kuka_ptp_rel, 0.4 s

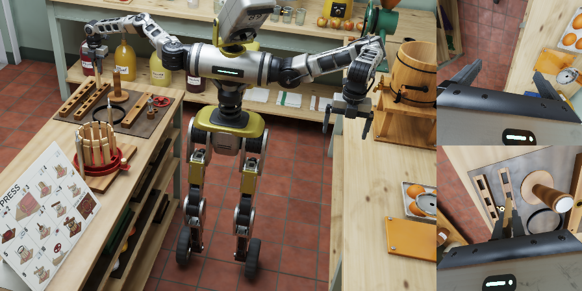R joints 87 143 -114 47 111 -73 -96, -244 -688 157, -1 -1 -100, 6 100 -1, 13. L joints -7 119 21 95 120 -98 15, 366 424 427, 0 0 -100, 0 100 0, 110. Torso joints 483. Base. Camera 1664 251 1273, -79 -14 -60, -21 98 5

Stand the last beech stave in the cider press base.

R: PTP_REL {A1 -13.09, A2 0.73, A3 7.40, A4 17.36, A5 3.96, A6 0.54, A7 14.56}
R: GRIP(0.1)
L: PTP_REL {A1 0.08, A2 0.12, A3 0.09, A4 -0.18, A5 0.13, A6 -0.21, A7 -0.07}
SET_torso({t1 -1.7})
